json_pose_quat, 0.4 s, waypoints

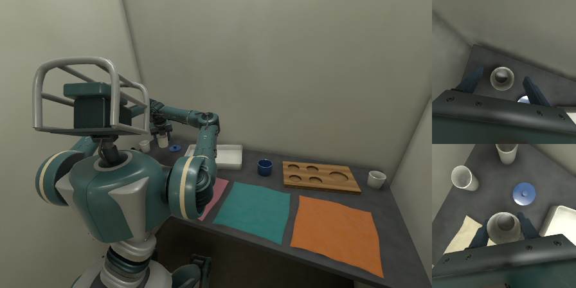R 534 107 115, 28 20 -94, 57 -82 0, 57. L 717 175 93, 41 -4 -91, -10 -99 -1, 87. Base. Camera -399 -390 635, 85 18 -49, 17 -98 -6
{"right": {"position": [0.534, 0.107, 0.115], "rotation": [0.052, -0.940, -0.292, -0.166], "gripper": 0.057}, "left": {"position": [0.717, 0.175, 0.093], "rotation": [0.008, 0.977, -0.051, 0.208], "gripper": 0.087}, "base": [0.000, 0.000, 0.000]}

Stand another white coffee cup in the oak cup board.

{"right": {"position": [0.586, -0.034, 0.119], "rotation": [0.027, -0.971, -0.169, -0.167], "gripper": 0.055}, "left": {"position": [0.719, 0.175, 0.060]}}
